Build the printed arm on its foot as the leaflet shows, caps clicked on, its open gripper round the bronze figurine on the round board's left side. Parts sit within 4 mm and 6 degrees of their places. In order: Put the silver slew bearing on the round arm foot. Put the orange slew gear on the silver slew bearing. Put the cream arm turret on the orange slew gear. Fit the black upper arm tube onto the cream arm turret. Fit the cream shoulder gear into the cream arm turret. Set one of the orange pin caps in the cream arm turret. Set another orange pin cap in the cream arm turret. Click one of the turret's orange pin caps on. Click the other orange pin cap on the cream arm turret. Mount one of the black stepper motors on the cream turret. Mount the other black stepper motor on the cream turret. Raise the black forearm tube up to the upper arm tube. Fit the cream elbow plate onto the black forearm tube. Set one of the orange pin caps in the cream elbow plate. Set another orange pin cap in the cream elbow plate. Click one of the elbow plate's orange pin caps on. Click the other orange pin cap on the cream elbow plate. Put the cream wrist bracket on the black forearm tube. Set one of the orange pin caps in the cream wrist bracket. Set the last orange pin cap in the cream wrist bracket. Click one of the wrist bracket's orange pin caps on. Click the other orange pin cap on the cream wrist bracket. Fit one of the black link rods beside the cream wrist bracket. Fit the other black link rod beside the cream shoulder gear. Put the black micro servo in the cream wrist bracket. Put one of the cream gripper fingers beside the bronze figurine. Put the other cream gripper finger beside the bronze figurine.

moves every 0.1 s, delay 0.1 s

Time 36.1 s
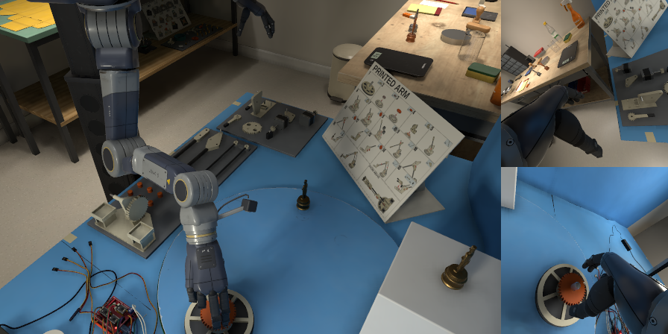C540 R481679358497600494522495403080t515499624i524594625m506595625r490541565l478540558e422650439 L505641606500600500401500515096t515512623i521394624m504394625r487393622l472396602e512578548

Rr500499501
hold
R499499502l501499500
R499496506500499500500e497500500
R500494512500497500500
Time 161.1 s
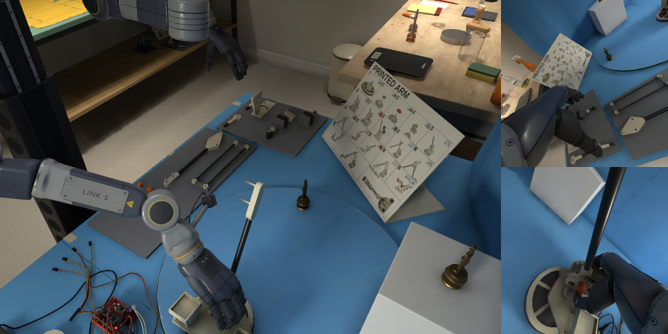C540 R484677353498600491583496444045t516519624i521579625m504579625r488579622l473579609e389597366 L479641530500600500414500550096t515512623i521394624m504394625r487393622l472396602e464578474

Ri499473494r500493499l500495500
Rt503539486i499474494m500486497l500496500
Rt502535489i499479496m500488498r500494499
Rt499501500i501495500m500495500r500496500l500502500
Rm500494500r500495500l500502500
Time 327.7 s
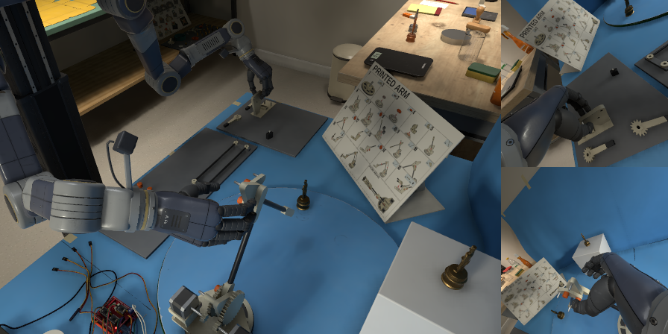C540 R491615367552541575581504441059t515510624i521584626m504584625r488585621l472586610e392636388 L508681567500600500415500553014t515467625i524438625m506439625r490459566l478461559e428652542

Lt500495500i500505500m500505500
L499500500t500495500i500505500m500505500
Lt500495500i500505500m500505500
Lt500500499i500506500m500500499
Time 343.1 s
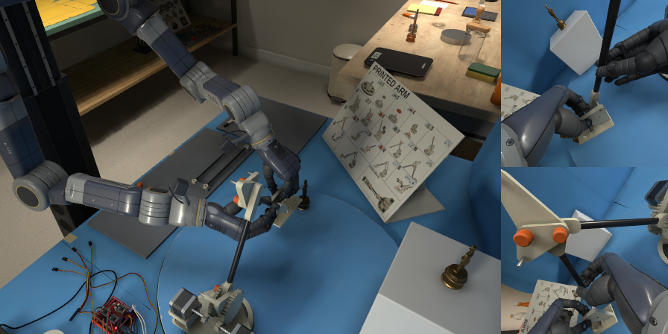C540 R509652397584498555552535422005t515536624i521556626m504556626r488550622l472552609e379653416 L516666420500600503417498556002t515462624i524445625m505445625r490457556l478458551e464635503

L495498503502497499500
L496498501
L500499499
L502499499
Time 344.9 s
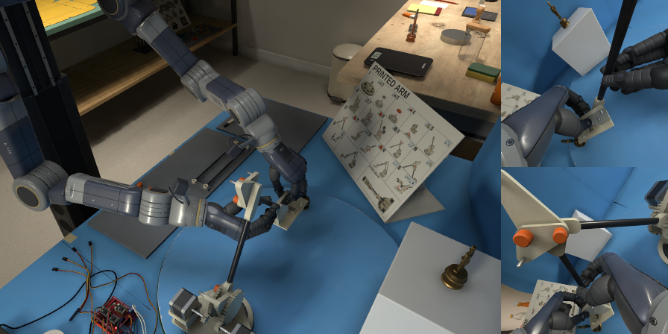C540 R509652397584498555552535422005t515536624i521556626m504556626r488550622l472552609e379653416 L520666417501600504415499553002t514462624i524445625m505444625r490457556l478458551e465632499

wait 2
Lt502486495i498507497m500507497
Lt501500500i500501500m500501500
Lt500501500i500498500m500498500
Lt500502500i500497500m500497500
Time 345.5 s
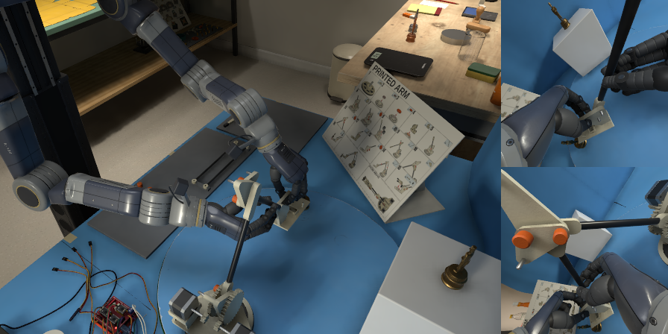C540 R509652397584498555552535422005t515536624i521556626m504556626r488550622l472552609e379653416 L521666417501600504415499553005t514464625i524445625m505444626r490457556l478458551e465632499

Lt500502500i500496500m500496500
Rt502515495i499490496 Lt500505499i500495500m500495500r500501502l500501501
Lt501504499i500496500m501496500r501503503l501502505
Li500497500r500502506l500501504
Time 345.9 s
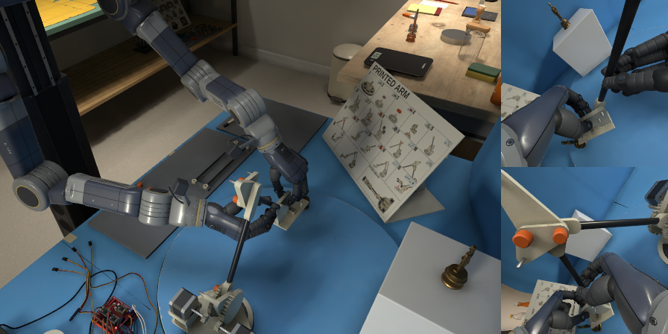C540 R509652397584498555552535422005t515535624i521556626m504556626r488550622l472552609e379653416 L521666417501600504415499552015t514469624i524440625m505438626r490459558l478459552e465632499

Lt501500500r500501504l501502504
Lr500500503l500501504
L499498501r500500502l501501504
L499495501500499500500r500500502
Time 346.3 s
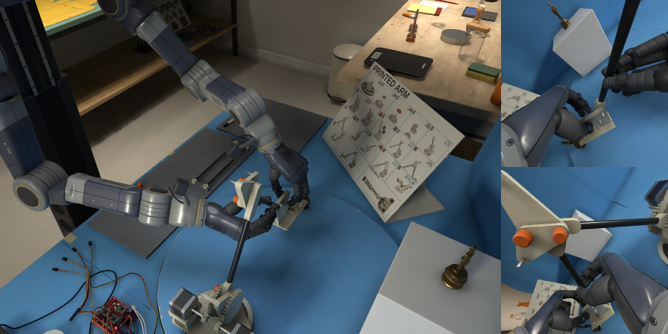C540 R509652397584498555552535422005t515535624i521556625m504556626r488550622l472552609e379653416 L521666417501600504415499552017t514469624i524438625m506438626r490460562l478461557e465631499

L499489500r500500502
L499481499r500500502l500500501
L499477500r500500502
L499477500
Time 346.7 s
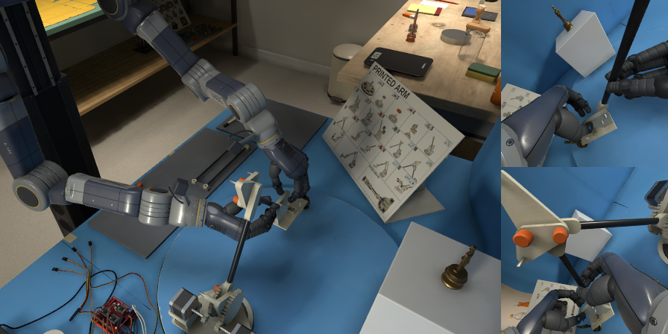C540 R509652397584498555552535422005t515535624i521556625m504556626r488550622l472552609e379653416 L521658417501600504414499552016t515469624i524438625m506438626r490460565l479461559e467629498

L499484500r500500501
L498492500
hold
hold
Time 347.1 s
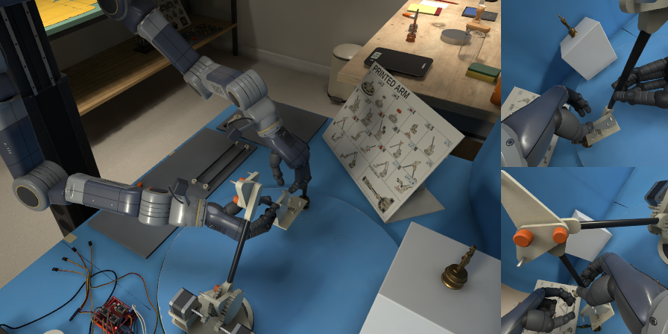C540 R509652397584498555552535422005t515535624i521556625m504556626r488550622l472552609e379653416 L520654417501600504414499552016t515469624i524438625m506438626r490460566l478461559e468628497

hold
Lt501501500i500497501m500501499
Lt500510502i499487503m500507494
Lt500525502i498472502m499518476
Lt500536500i496464499m500519459
Lt500534497i492469496m500510459
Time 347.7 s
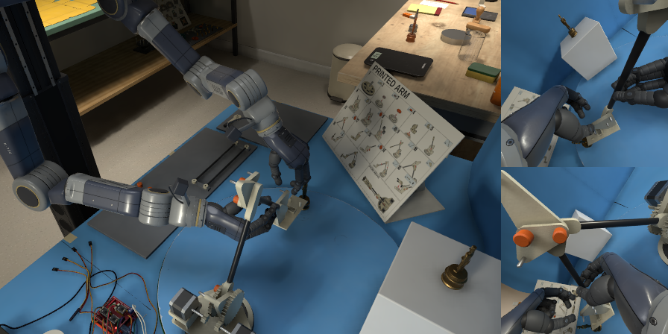C540 R509652397584498555552535422005t515535624i521556625m504556626r488550622l472552609e379653416 L520654417501600504414499552034t515484627i523419628m505451610r490460566l478461559e468628497

Li494483496m501501477
Li495494498m501500491
Lm501500496
hold
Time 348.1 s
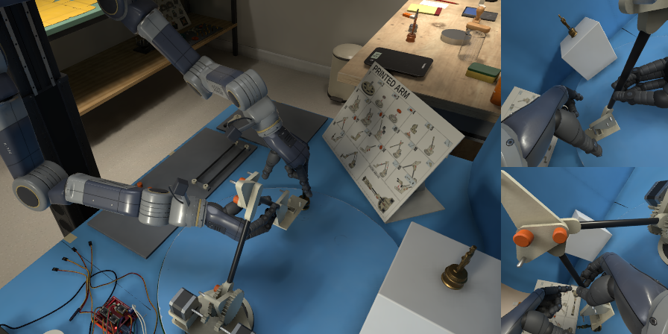C540 R509652397584498555552535422005t515535624i521556625m504556626r488550622l472552609e379653416 L520654417501600504414499552071t515512623i515395624m506457577r490460566l478461559e468628497

hold
hold
hold
L496498502500502500500t500492502i500513502
L492497504500505500500t500488502i500517502
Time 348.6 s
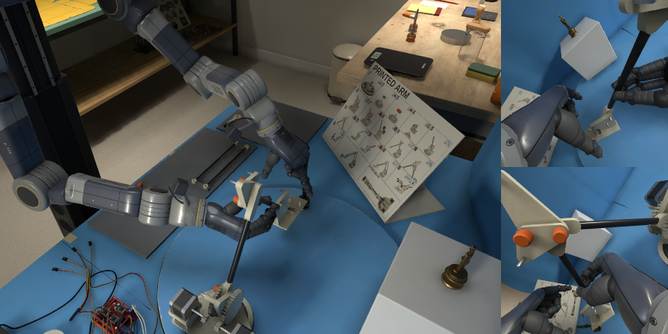C540 R509652397584498555552535422005t515535624i521556625m504556626r488550622l472552609e379653416 L519654417501600504416499554064t515509624i515402625m507457575r490460566l478461559e468628498

L486497507500508500500t500485501i500515501
L481497509500512500500t500489500i500511500
L476499512500515501500t500491500i500510500e496511518
L472501513500517501500t500489500i500511500e494512520
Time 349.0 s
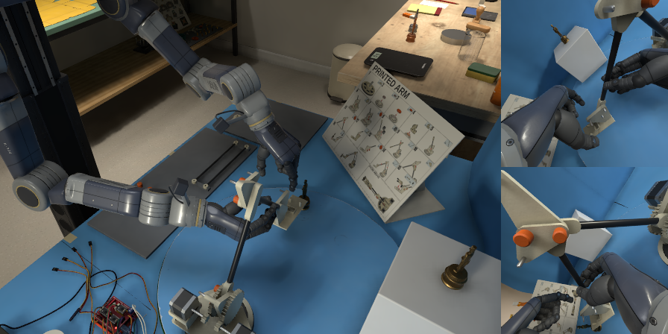C540 R509652397584498555552535422005t515535624i521556625m504556626r488550622l472552609e379653416 L512653421501600504425499567044t515495625i515416626m507457575r490460566l478461559e466633504

L471504513500518501500t500489500i500511500
L471507513500518501500t500491500i500512500
L471509514500518501500t500491500i500508500
L471510514500518501500t500491500i500507500
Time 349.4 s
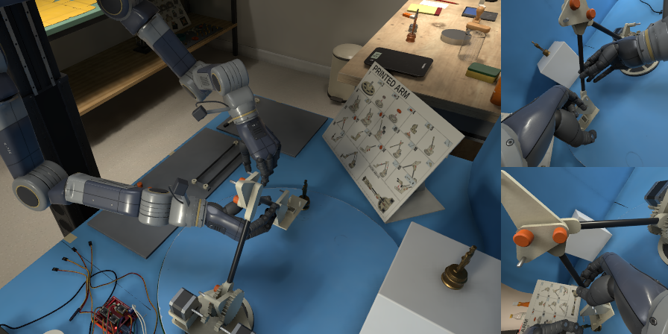C540 R509652397584498555552535422005t515535624i521556625m504556626r488550622l472552609e379653416 L500656427502600503447498584025t515484625i515430626m507457575r490460566l478461559e460639512

L471510513500518500500t500490500
L471510513500518500500t501496499i501508499m500500499
L471510513500518501500t502483495i503519494m500500497r500499498l500499498
L471510514500518501500t500496499i500504499m499500500r500499500l501500500
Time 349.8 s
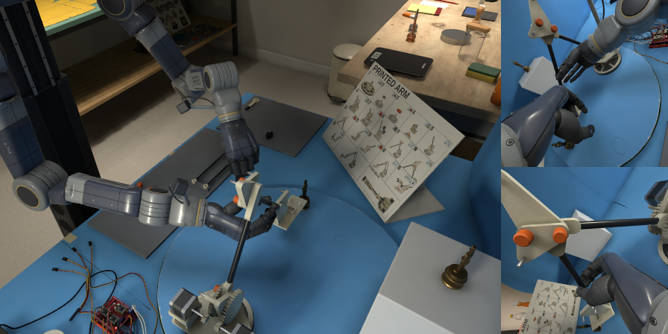C540 R509652397584498555552535422005t515535624i521556625m504556626r488550622l472552609e379653416 L487661432502600502472498596010t516473624i516440624m507457574r490460565l478461559e453645519

L471510514500518501500t500500501i499494501r500500501
L471510513500518501500t499506502l500500501
L471509513500518501500e486506510
L471510514500518501500e486506510
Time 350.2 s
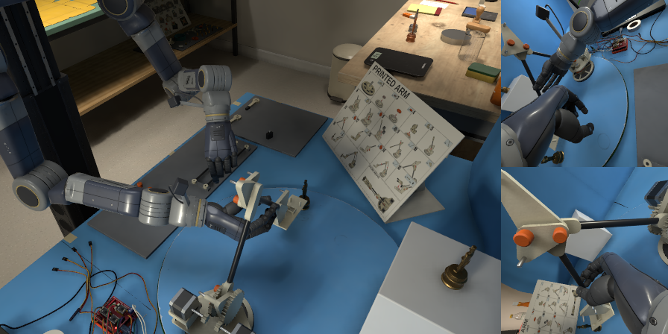C540 R509652397584498555552535422005t515535624i521556625m504556626r488550622l472552609e379653416 L474666438502600501500499600012t515473624i515435625m506457575r490460566l479461559e445649524

L472510513500518500500
L471510513500518500500
L471510513500518501500
L471510513501518501500
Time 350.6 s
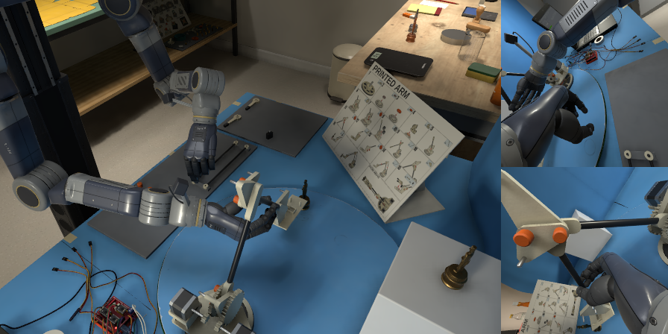C540 R509652397584498555552535422005t515535624i521556625m504555626r488550622l472552609e379653416 L462670444502600500527499596012t515473624i515434625m506457575r490460566l478461559e436652527

L471510514501518500500
L471510514500518500500
L471510513500518501500
L471510513500518501500
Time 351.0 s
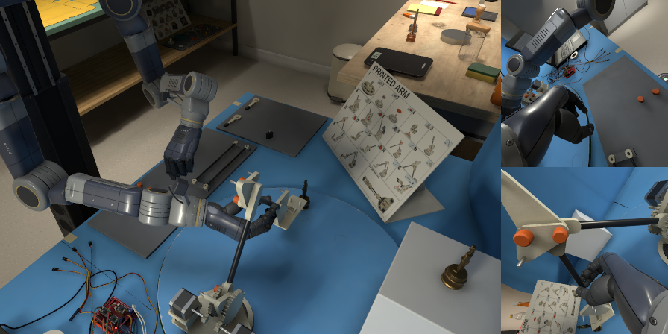C540 R509652397584498555552535422005t515535624i521556625m504555626r488550622l472552609e379653416 L448675451501600500556499583012t515473624i515434625m506457575r490460566l478461559e426655527

L471510514500518500500
L471510514501518500500
L471510513501518501500
L472510513500518501500
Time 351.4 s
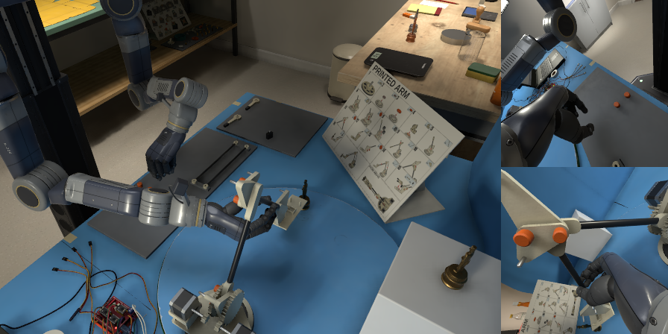C540 R509652397584498555552535422005t515535624i521556625m504555626r488550622l472552609e379653416 L437679456501600500574500567012t515473624i515434625m506457575r490460566l478461559e414656526

L474511512500517500500
L476513511500515500500
L481514509501512500500
L486513507501508500500
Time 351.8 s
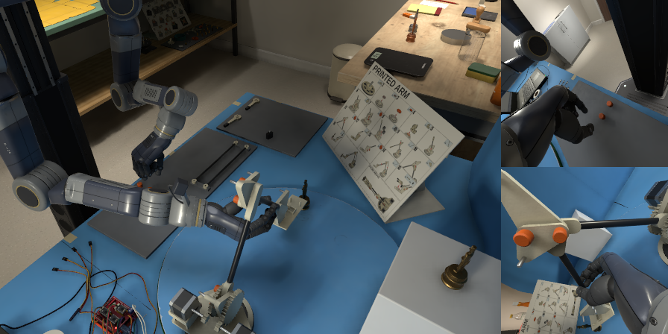C540 R509652397584498555552535422005t515535624i521556625m504555626r488550622l472552609e379653416 L426686461501600500588500547012t515473624i515434625m506457575r490460566l478461559e402655523

L492511504500504500500
L497508502500502500500
L499504501
hold
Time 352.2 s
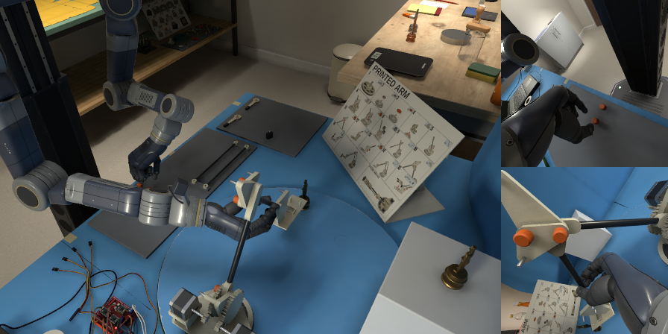C540 R509652397584498555552535422005t515535624i521556625m504555626r488550622l472552609e379653416 L425689462500600500589500545012t515473624i515434625m506457575r490460566l478461559e399654523

hold
L499503500e498499497
L499507500
L499512500
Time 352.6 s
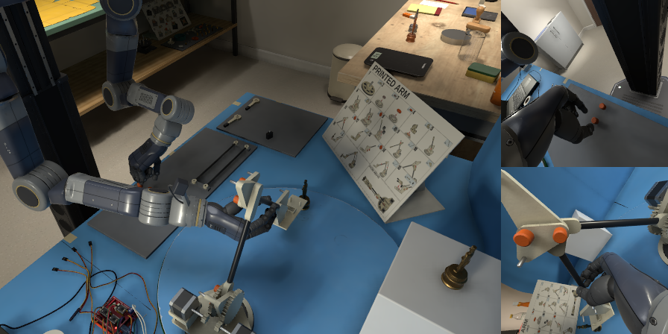C540 R509652397584498555552535422005t515535624i521556625m504555626r488550622l472552609e379653416 L425690461500600500589500545012t515473624i515434625m506457575r490460566l478461559e398654522

L499516500
L499515500500500501500
L499512500
L499508500
